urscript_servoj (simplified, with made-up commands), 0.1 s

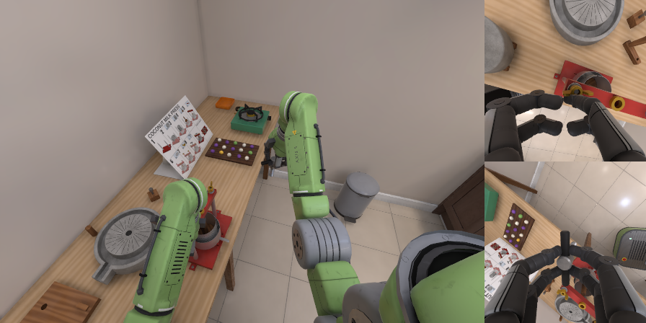R joints 12 2 79 47 129 143 -69, 592 -287 342, 31 2 -95, -95 -5 -31, 7, tips 18 -11 146, 18 12 146, -18 11 146, -18 -12 146. L joints -29 -26 84 58 111 143 -49, 455 47 227, 17 14 -98, 95 -29 12, 0, tips -1 4 148, 18 -11 108, -18 -11 108, -18 11 108. Torso joints 815. Base. Camera 113 -26 846, 69 -21 -69, -29 -96 0
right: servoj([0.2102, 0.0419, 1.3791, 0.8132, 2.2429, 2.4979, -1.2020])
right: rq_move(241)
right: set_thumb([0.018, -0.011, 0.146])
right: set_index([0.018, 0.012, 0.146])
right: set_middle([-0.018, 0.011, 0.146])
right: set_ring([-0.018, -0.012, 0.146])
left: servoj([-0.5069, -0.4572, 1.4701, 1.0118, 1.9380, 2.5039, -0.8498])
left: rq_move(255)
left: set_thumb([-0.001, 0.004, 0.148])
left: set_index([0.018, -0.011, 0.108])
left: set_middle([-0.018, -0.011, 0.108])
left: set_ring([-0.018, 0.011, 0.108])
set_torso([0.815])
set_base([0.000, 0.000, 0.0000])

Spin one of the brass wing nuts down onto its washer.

right: servoj([0.2082, 0.0438, 1.3788, 0.8121, 2.2413, 2.4978, -1.2007])
right: rq_move(255)
right: set_thumb([0.018, 0.014, 0.132])
right: set_index([0.017, -0.026, 0.120])
right: set_middle([-0.017, -0.027, 0.120])
right: set_ring([-0.017, 0.023, 0.125])
left: servoj([-0.4510, -0.4486, 1.4653, 1.0057, 1.9550, 2.4870, -0.8880])
left: set_thumb([0.000, -0.001, 0.146])
left: set_index([0.018, -0.012, 0.109])
left: set_middle([-0.018, -0.012, 0.108])
set_base([0.000, 0.000, 0.0001])
